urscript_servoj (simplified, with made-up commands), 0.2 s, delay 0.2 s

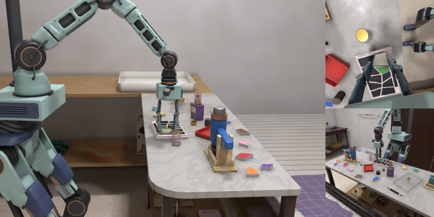R joints -28 48 -20 95 22 42 75, 544 123 48, -1 0 -100, -98 -21 1, 51. Torso joints 377. Base. Camera 594 -1303 537, -5 96 -28, 100 5 2
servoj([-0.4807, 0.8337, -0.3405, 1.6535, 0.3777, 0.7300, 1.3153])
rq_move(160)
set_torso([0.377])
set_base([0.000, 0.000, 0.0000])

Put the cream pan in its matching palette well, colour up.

servoj([-0.4796, 0.8421, -0.3367, 1.6543, 0.3812, 0.7196, 1.3143])
rq_move(178)
